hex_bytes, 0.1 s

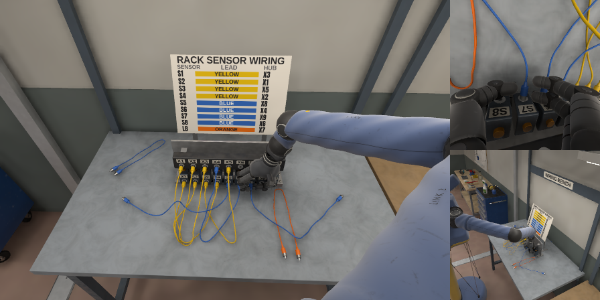R 106 806 608, -29 96 5, -96 -28 -7, 24, tips 0 -24 159, 15 22 160, -15 22 160. Base. Camera 853, 0 70 72, 100 0 0

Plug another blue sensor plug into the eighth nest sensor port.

8AC83276986383680BD94800800800800800800800800800800800800
